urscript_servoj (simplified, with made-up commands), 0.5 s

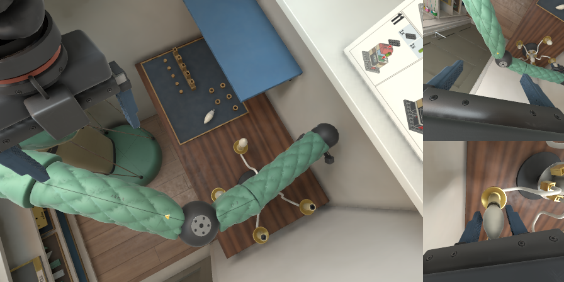R joints 78 27 -87 57 81 -82 -104, 1013 -246 263, -1 -1 -100, -72 -69 2, 46. L joints 124 1 -71 91 126 -89 43, 464 -317 933, -6 -28 -96, 83 51 -20, 110. Torso joints 917. Base. Camera 601 -400 1215, 5 24 -97, 99 -11 2
right: servoj([1.3538, 0.4745, -1.5213, 0.9979, 1.4213, -1.4333, -1.8079])
right: rq_move(149)
left: servoj([2.1678, 0.0231, -1.2405, 1.5837, 2.1936, -1.5542, 0.7554])
left: rq_move(0)
set_torso([0.917])
set_base([0.000, 0.000, 0.0000])

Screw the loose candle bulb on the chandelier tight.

right: servoj([1.3514, 0.4755, -1.5182, 0.9967, 1.4243, -1.4338, -1.8221])
right: rq_move(190)
set_base([0.000, 0.000, -0.0001])
